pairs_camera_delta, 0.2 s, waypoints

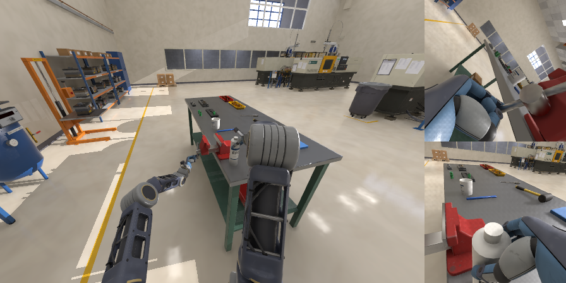R 135 16 833, -58 49 66, 49 -43 76, 45, tips 13 9 105, 18 67 105, 3 67 105, -11 63 102. L -99 98 986, 84 -44 31, 47 33 -82, 0, tips 18 -37 68, 14 -42 105, 5 -37 62, -9 -34 55. Camera 574, 0 -87 -50

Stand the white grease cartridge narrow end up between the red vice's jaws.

R: position x=+0 y=-18 z=-11 rotation rx=+0.1 ry=+0.0 rz=+0.0 grip=-15 thumb thumb_x=+2 thumb_y=+31 thumb_z=-7 index index_x=-1 index_y=-19 index_z=-4 middle middle_x=+1 middle_y=-10 middle_z=-2 ring ring_x=+0 ring_y=-4 ring_z=-1 | L: position x=+16 y=+24 z=-42 rotation rx=-0.2 ry=+0.1 rz=+0.2 thumb thumb_x=+1 thumb_y=-1 thumb_z=+0 index index_x=-1 index_y=-3 index_z=+1 middle middle_x=+0 middle_y=+0 middle_z=+0 ring ring_x=+0 ring_y=+1 ring_z=+1
